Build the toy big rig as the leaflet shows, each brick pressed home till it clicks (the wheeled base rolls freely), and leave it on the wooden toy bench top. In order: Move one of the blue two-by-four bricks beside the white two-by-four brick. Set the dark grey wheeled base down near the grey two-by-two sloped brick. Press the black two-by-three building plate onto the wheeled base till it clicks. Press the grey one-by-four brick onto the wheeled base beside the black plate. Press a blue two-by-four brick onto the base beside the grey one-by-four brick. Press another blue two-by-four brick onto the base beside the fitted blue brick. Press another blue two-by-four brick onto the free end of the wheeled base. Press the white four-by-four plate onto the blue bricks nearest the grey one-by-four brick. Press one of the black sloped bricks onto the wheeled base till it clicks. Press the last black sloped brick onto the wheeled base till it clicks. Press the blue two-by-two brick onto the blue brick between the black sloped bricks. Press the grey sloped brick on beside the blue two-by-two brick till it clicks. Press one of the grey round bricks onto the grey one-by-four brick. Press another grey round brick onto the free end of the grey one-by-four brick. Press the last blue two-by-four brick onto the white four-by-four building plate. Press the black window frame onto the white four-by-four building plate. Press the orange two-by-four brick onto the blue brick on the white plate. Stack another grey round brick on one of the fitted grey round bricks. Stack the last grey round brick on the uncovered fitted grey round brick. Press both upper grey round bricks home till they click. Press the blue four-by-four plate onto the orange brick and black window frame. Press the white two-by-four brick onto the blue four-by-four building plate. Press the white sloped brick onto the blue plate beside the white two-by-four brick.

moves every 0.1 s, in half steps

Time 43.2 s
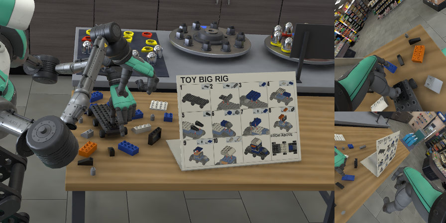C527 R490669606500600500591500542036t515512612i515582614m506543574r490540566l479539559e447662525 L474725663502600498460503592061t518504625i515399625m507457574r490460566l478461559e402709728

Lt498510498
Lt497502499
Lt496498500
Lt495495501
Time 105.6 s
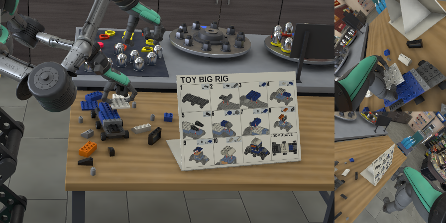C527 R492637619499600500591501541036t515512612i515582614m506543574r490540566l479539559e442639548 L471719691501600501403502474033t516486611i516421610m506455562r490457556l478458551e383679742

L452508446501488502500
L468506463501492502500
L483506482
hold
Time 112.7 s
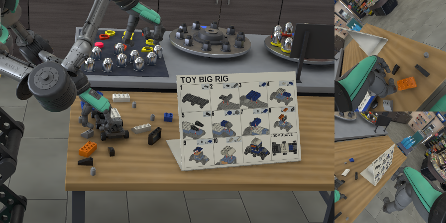C527 R492637620499600500591501541036t515512612i515582614m506543574r490540566l479539559e442639548 L459721642499600499402499520007t517469607i518438608m506457575r490460566l479461559e394688722

L482518397501536497500t500503500i500501500e527510446
L484520412499532498500t500498500e522508454
L488518436499524498500t501497499i501502499e515504466
L493514461500514500500t500499500i500501500m500500501
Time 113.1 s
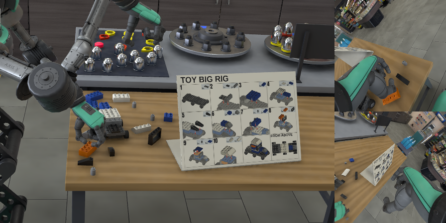C527 R492637619499600500591501541036t515512612i515582614m506543574r490540566l479539559e442639548 L456724625500600500408500540007t517469606i518439607m506457574r490460566l479461559e399690713

L496508483t500499500
Lt500497499i500502499m500500499
Lt500499500i500499500m500499500
L501500502t500499500
L501506502m500500501
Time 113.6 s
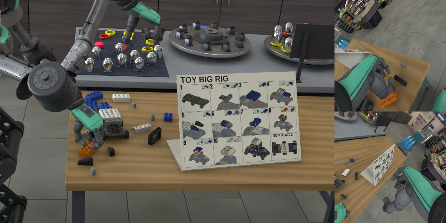C527 R492637620499600500591500541036t515512612i515582614m506543574r490540566l479539559e442639548 L456725624500600500409500541006t517468606i518439607m507456574r490460566l479461559e400690711

L504518502
L507530503
L508540504
L505542504
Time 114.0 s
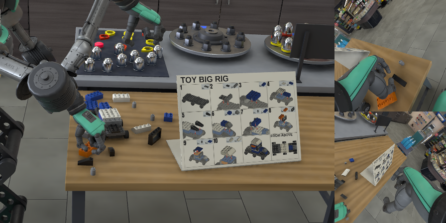C527 R492637619499600500591501541036t515512612i515582614m506543574r490540566l479539559e442639548 L457731624500600500409500541005t517468606i518439608m507457574r490460566l479461559e398691711

L504534502
L500520500
L500508500
L500502500
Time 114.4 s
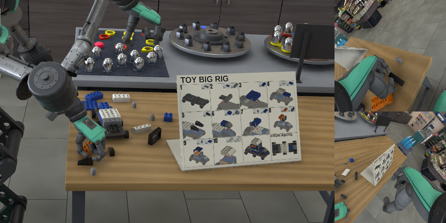C527 R492637619499600500591501541036t515512612i515582614m506543574r490540566l479539559e442639548 L457736624500600500409500541005t517468606i518439607m507457574r490460566l479461559e397691711

hold
hold
L500502500
L500504500i499500501
hold
L498504501
Lt500499500
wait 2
L498502501i499499501
L498500501t500497500i500502501
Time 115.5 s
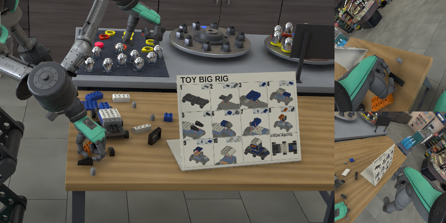C527 R492637619499600500591501541036t515512612i515582614m506543574r490540566l479539559e442639548 L458736624500600500409500541005t517467606i518439607m507457574r490460566l479461559e397691711

Lt500495500i500504501
Li500505500
Li500505500
Lt500503500i500505500
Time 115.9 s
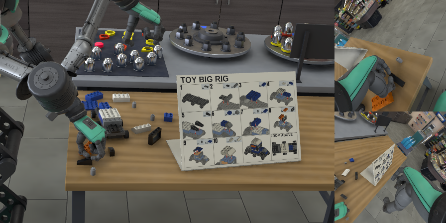C527 R492637620499600500591500541036t515512612i515582614m506543574r490540566l479539559e442639548 L457736624500600500409500541000t517464607i518443608m507457574r490460566l479461559e397691711

Lt500502499i500501499
L500502500t500501499i500501499m500500498r500499499l500499499
Lt500497499i500501499m500500497r500499498l500499498
Lr500500497
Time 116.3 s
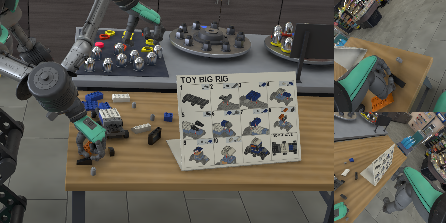C527 R492637620499600500591501541036t515512612i515582614m506543574r490540566l479539559e442639548 L457736624500600500409500541000t517465606i519445607m507457572r490459564l479461558e397691711

Lm500500497r500500497l500500498
Ll500500498
hold
L500494500t501499500m500500499
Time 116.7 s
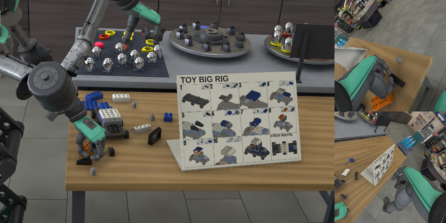C527 R492637620499600500591500541036t515512612i515582614m506543574r490540566l479539559e442639548 L457736624500600500409500541000t517465606i519445607m507457570r490459562l479460556e397691711

L500486500
L500476500t500498499
L500472500t500498499
L500472500
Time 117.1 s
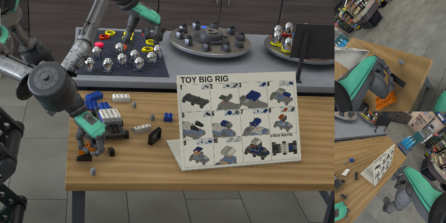C527 R492637619499600500591501541036t515512612i515582614m506543574r490540566l479539559e442639548 L457731624500600500409500540000t517464606i519445607m507457569r490459562l479460556e398691711

L500476500
L500484500
hold
hold
hold
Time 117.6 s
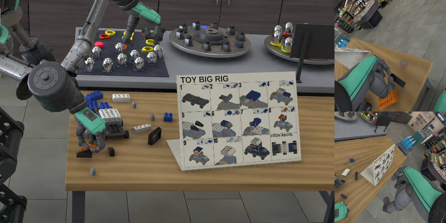C527 R492637619499600500591501541036t515512612i515582614m506543574r490540566l479539559e442639548 L457728624500600500409500541000t518464606i519445607m507457569r490459562l479460556e399690711

L502488506500508500500
L504474517498516501500
L505462533498524501500e513472549
L506458549498532501500
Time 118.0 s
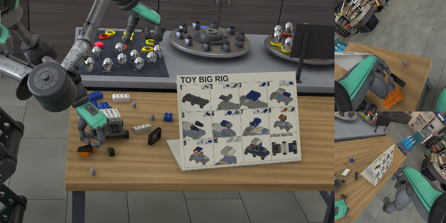C527 R492637619499600500591500541036t515512612i515582614m506543574r490540566l479539559e442639548 L458724628500600499413500550000t518464606i519445607m507457569r490459562l479460556e400688716

L511458563498536504500
L511464570498538504500
L511470574497540502500
L512476576497540502500
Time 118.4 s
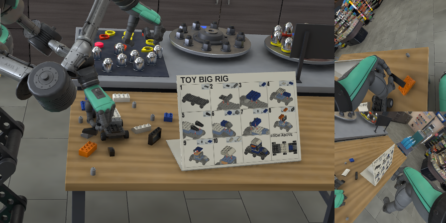C527 R492637620499600500591500541036t515512612i515582614m506543574r490540566l479539559e442639548 L460716642498600498430500571000t518464606i519445607m507457569r490459562l479460556e400678732

L513480578497538502500
L513486580497538502500
L513490580497540502500
L513492580497540502500
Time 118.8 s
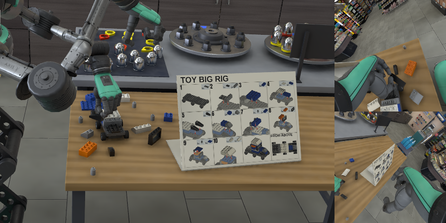C527 R492637620499600500591500541036t515512612i515582614m506543574r490540566l479539559e442639547 L462713658497600497452501588000t518464606i519445607m507457569r490459562l479460556e397669743

L513496580497540502500
L513500580497540502500
L512504579497540502500
L512504579496540501500
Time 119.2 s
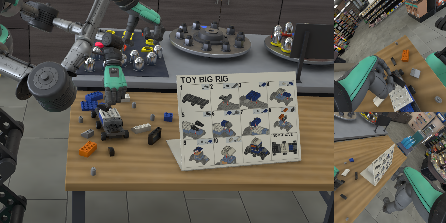C527 R492637620499600500591500541036t515512612i515582614m506543574r490540566l479539559e442639548 L465712675495600495479503598000t518464606i519445607m507457569r490459562l479460556e396665747

L513508578496540501500
L512512576496540501500
L510518573496538501500
L511522567497534499500
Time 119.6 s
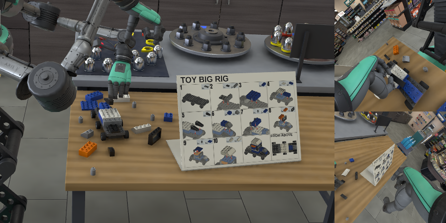C527 R492637620499600500591500541036t515512612i515582614m506543574r490540566l479539559e442639548 L467715691494600493507507599000t518464606i519445607m507457569r490459562l479460556e398664746

L510522551498528501500
L504518531500520500500
L500510514500510500500
L501504504
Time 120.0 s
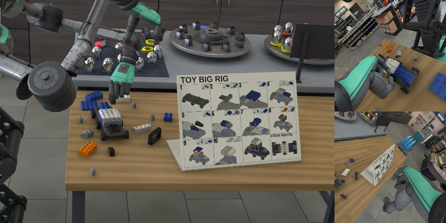C527 R492637620499600500591501541036t515512612i515582614m506543574r490540566l479539559e442639548 L468719699493599493522509597000t518464606i519445607m507457569r490459562l479460556e401664744

L500500500
hold
L500500500
L501506502501500497500
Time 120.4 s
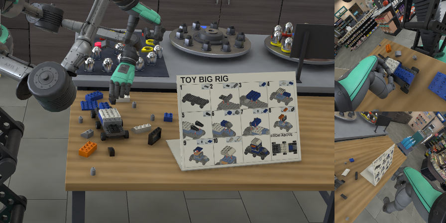C527 R492637620499600500591501541036t515512612i515582614m506543574r490540566l479539559e442639548 L469719699493599493522509597000t518464606i519445607m507457569r490459562l479460556e401664744

L504514502501502497500
L501522502
L499524498
L499522498
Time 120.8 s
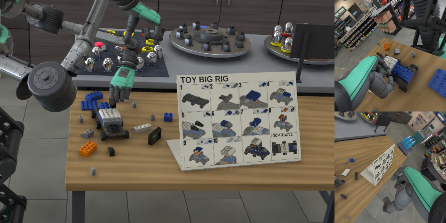C527 R492637620499600500591501541036t515512612i515582614m506543574r490540566l479539559e442639548 L469723699494600493523508597000t518464606i519445607m507457569r490459562l479460556e402666743

L499514498
L496508498
L494504499
L494502499
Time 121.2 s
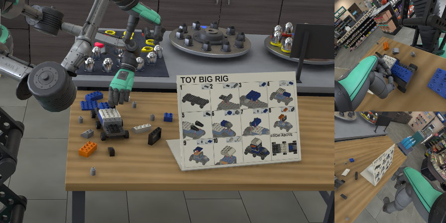C527 R492637620499600500591501541036t515512612i515582614m506543574r490540566l479539559e442639548 L468725699494600493523508597000t518464606i519445607m507457569r490459562l479460556e401666742

hold
hold
hold
L499500498
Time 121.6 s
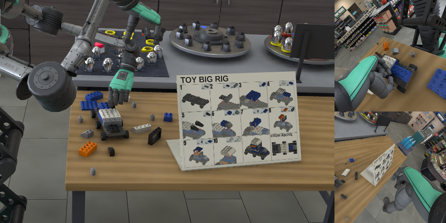C527 R492637620499600500591501541036t515512612i515582614m506543574r490540566l479539559e442639548 L468725698494600493523508597000t518464606i519445607m507457569r490459562l479460556e401666742

hold
L500502500
L500504500
hold
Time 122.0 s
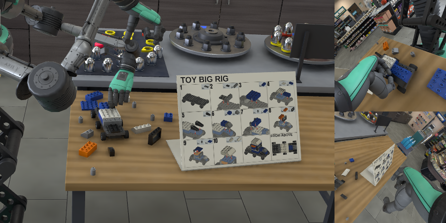C527 R492637620499600500591501541036t515512612i515582614m506543574r490540566l479539559e442639548 L468726698494600493523508597000t518464606i519445608m507457569r490459562l479460556e401667742

L499504498
hold
L500502500
hold
hold
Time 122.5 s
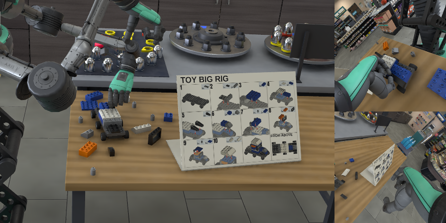C527 R492637619499600500591501541036t515512612i515582614m506543574r490540566l479539559e442639548 L468726698494600493523508597000t518464606i519445607m507457569r490459562l479460556e401667742

hold
L500500500
Lt500499500i500501500
L498498501t500501500i500499500
Lt500502500i500498500
Lt500503500i500497500
Lt500503500i499495500m500500502r500500501l500500501
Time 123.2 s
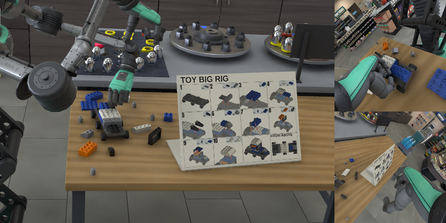C527 R492637620499600500591501541036t515512612i515582614m506543574r490540566l479539559e442639548 L468726698494600493523508597001t517466606i519443607m507457569r490459562l479460556e401667742

Lt500501500r500500502l500500502
Lm500500504
Lr500500502l500500502
Lr500500502
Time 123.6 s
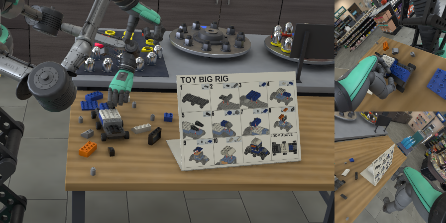C527 R492637620499600500591501541036t515512612i515582614m506543574r490540566l479539559e442639548 L468726698494600493523508597004t517467606i518439608m507457573r490460564l478460558e401667742

L500496500t500505501i499495500l500500501
L500492500t500511501i499490500r500500502l501500501
L500486500500498500500t499515502i498485500m499500501
L499484498499494498500t498514504i498483505
